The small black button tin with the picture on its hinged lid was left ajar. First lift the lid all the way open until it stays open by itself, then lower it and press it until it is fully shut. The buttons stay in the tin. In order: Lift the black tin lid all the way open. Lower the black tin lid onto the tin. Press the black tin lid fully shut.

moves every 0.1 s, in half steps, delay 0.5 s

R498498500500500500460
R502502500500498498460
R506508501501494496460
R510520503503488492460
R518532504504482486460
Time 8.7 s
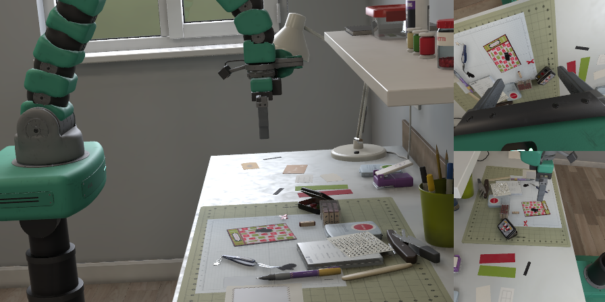C513 R513591679499600499504501600110e467486683

R524542505504478482472
R523546507505476480500
R525546507507476481500
R527546508507476479500
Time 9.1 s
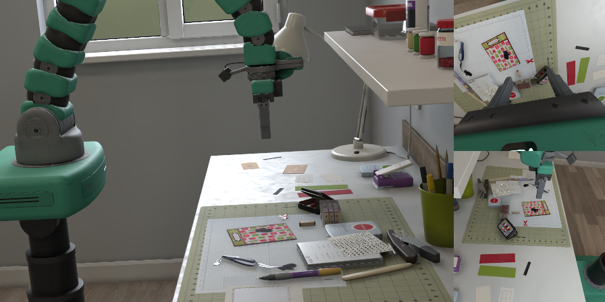C513 R515594679502600501499499600050e468487682

R527546506505474478500
R524544505505474478500
R526546505507474479500
R526546505507476479500
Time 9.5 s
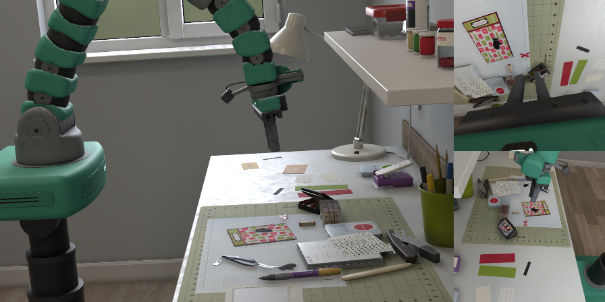C513 R520604680515599506481497598022e469494676

R524546505505478480500
R526540505505478480500
R520528505504482484500
R512518502503488490500
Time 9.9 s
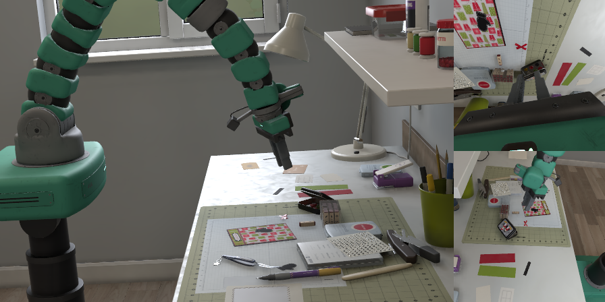C513 R526615682527595515462497592022e471505666

R506510503501494494500
hold
hold
hold
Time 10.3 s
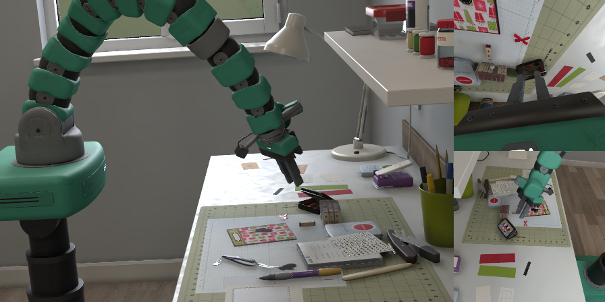C513 R531625683536590523447499585022e471518657

hold
hold
hold
hold
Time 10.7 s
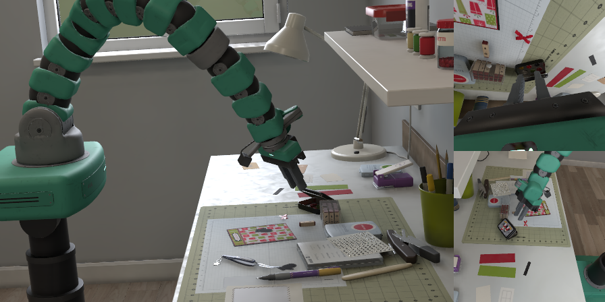C513 R532626683538589525445500584022e471520656

R498496500
hold
hold
R502500500502498498500
